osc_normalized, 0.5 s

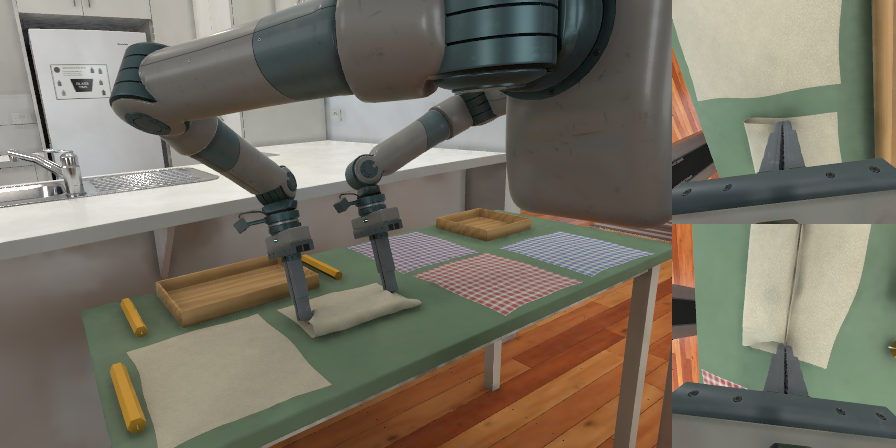R 495 -68 19, -34 5 -94, 93 -14 -34, 2. L 522 147 18, -34 5 -94, 93 -14 -34, 3. Base. Camera -165 616 413, 75 -61 -25, -64 -77 -5

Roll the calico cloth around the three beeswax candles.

[-0.005, -0.004, 0.005, 0.000, 0.000, 0.000, 0.74, -0.003, 0.003, 0.006, -0.003, 0.002, 0.000, 0.80, 0.000, 0.000, 0.000]
